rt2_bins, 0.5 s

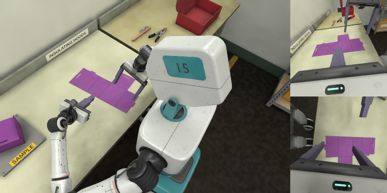R 368 -131 119, 24 29 -93, 97 -9 22, 119. L 469 15 128, 11 -89 -45, -99 -10 -6, 0. Base. Camera -4 467 1077, 22 -53 -82, -85 -51 10

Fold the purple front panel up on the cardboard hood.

0 116 121 94 71 123 141 18 99 80 81 138 140 120 255 128 128 128
